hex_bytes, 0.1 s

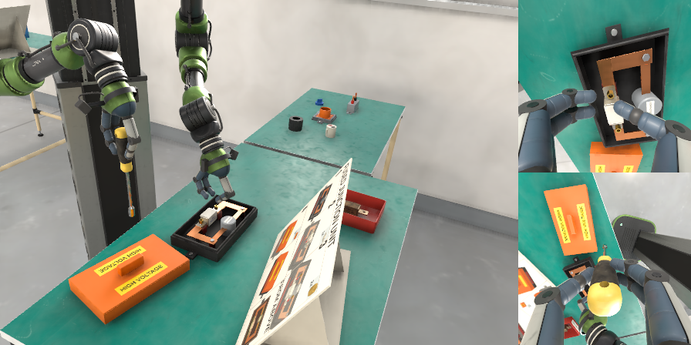R -276 421 819, 0 100 0, -73 0 68, 22, tips 0 -21 145, 12 16 146, -12 20 145. L -87 622 938, -2 100 -3, 73 0 -69, 22, tips 0 20 129, 12 -19 131, -12 -19 131. Base. Camera 685, 3 49 87, 100 -6 0

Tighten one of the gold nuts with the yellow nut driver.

72975980F81D81E753F158008008008008008008008008007A674E7F57DE74168F91780085585C8007A885A8007A885A800800800
